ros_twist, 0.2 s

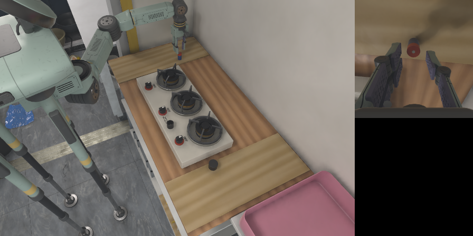R 831 166 887, 0 0 -100, 100 -6 0, 38. Base. Camera 145 -810 1763, 34 51 -79, 82 -57 -1

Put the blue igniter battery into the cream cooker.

twist: {linear: {x: 0.000, y: -0.001, z: -0.087}, angular: {x: 0.00, y: 0.00, z: 0.00}}
gripper: {position: 0.038}
cmd_vel: {linear: {x: 0.000, y: 0.000}, angular: {z: 0.00}}
